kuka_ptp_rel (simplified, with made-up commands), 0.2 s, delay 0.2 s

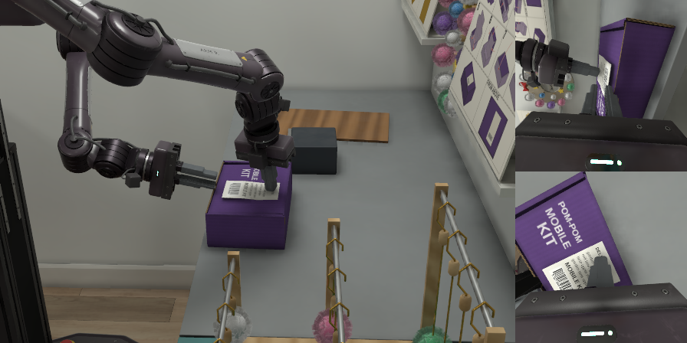R joints 55 11 -86 58 -54 -19 55, 508 21 91, 9 25 -97, 94 -33 0, 0. L joints -3 6 -77 63 74 -2 -58, 383 16 100, 98 1 -21, -21 0 -98, 12. Torso joints 907. Base. Camera 634 -1277 767, -10 89 -44, 99 11 -2

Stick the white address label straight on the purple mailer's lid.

L: PTP_REL {A1 -0.06, A2 0.00, A3 0.08, A4 0.04, A5 -0.04, A6 0.08, A7 -0.05}
